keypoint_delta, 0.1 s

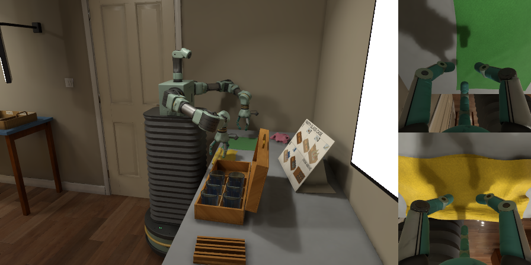R 137 642 1615, -1 100 0, -68 0 -73, 73, tips 0 -33 147, 28 17 147, -59 34 146. L 341 584 2009, 0 100 0, 29 0 -96, 44, tips 0 30 147, 26 -15 147, -26 -15 147. Base. Camera 670, 0 29 96, 100 1 0

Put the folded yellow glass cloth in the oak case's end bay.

R500512500497499496503499503t500500500i500500500m500500500 L500500500499500504501500496t500500500i501500500m500500500 B500500500
